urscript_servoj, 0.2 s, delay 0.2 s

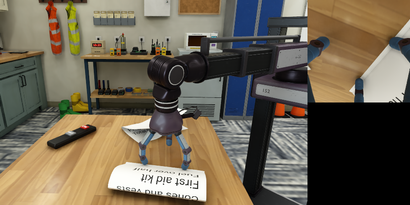R joints 6 138 138 -5 -96 -42, 735 -98 919, -11 -8 -99, 81 57 -13, 109, tips 0 -62 147, 54 33 146, -53 32 147. Torso joints 682. Camera 1148 289 1260, -65 -69 -31, -73 68 1
servoj([0.1098, 0.138, 0.138, -0.0901, -1.6694, -0.7301])
rq_move(59)
set_thumb([0.000, -0.062, 0.147])
set_index([0.054, 0.033, 0.146])
set_middle([-0.053, 0.032, 0.147])
set_torso([0.682])

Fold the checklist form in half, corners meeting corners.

servoj([0.0705, 0.126, 0.126, -0.0649, -1.7014, -0.4382])
rq_move(60)
set_index([0.060, 0.035, 0.146])
set_middle([-0.048, 0.029, 0.147])
